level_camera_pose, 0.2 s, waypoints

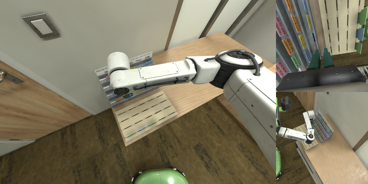R -66 463 228, 0 100 1, 44 1 -90, 16. Base. Head -4 62. Camera 596, 0 88 47, 100 0 0
R483616307500600501544501410016 B500500500 E500500

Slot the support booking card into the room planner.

R494618298500600500544500410016
